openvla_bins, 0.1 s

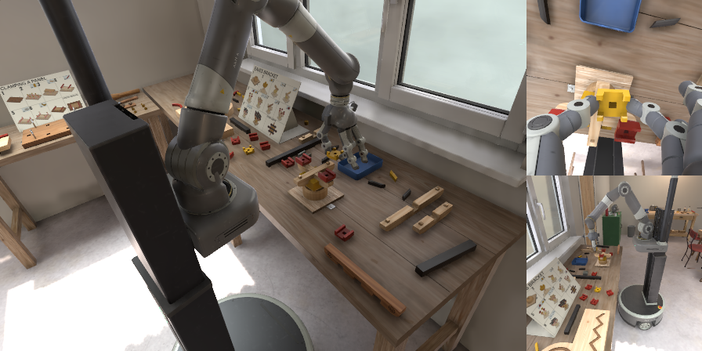R 254 -82 1075, 6 85 52, 66 36 -66, 36, tips 0 -33 175, 30 95 176, 0 26 177, -30 102 174. Base. Camera 754, -11 -81 -58

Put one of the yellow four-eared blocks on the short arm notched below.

124 132 132 128 134 132 36 128 128 128 128 128 128 128 128 128 128 128 128 128 128 128
